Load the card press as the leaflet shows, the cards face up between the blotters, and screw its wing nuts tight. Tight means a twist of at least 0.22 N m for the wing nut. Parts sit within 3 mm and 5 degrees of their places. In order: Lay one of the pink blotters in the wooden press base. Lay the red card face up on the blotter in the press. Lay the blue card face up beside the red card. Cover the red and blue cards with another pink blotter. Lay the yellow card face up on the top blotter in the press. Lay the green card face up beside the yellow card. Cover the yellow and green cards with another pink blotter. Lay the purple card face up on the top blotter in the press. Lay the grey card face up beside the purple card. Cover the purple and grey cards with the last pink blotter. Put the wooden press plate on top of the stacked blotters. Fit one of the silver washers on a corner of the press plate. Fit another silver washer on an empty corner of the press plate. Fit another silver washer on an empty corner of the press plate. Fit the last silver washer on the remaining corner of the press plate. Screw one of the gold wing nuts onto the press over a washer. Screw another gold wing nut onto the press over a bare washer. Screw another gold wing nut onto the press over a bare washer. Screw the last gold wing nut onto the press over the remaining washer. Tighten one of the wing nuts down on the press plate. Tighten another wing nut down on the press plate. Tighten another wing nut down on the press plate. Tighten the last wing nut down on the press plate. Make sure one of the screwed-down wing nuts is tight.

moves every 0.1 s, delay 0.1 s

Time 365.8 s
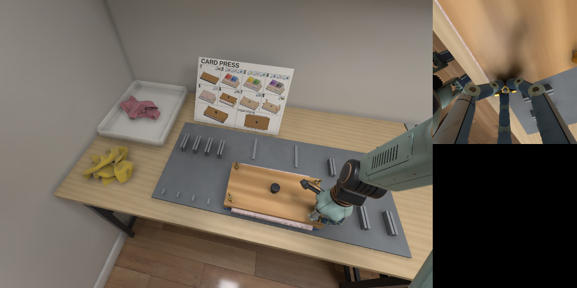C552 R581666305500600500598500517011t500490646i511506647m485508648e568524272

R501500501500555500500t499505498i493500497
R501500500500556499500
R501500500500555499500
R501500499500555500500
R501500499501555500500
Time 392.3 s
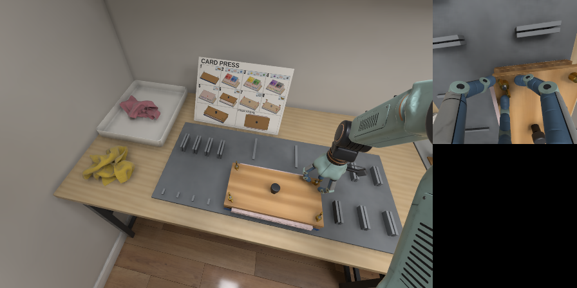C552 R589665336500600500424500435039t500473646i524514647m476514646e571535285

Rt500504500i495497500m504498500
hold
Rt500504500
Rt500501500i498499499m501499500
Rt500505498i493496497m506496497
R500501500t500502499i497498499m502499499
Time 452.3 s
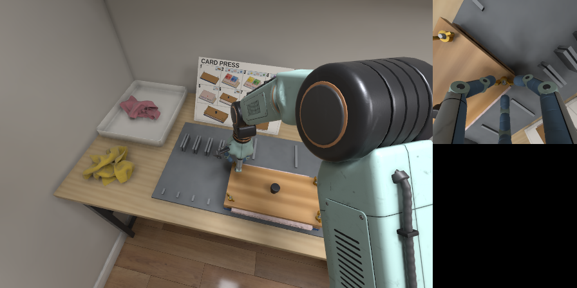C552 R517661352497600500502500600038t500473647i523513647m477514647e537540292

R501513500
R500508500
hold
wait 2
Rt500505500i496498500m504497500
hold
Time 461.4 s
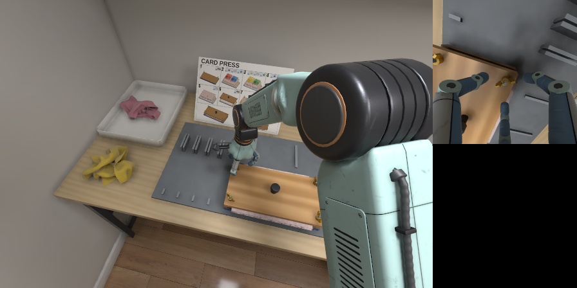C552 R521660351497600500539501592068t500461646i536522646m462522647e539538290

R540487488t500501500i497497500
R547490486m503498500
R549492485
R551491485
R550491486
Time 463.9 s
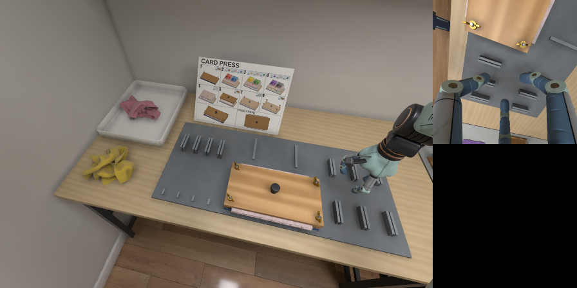C552 R608644326497600500539501592060t500462647i533519646m467519647e576524270

hold
hold
hold
hold
hold
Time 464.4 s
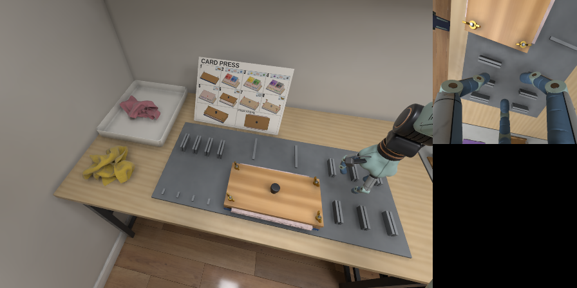C552 R608644326497600500539501592060t500462647i533519646m467519647e576524270

done
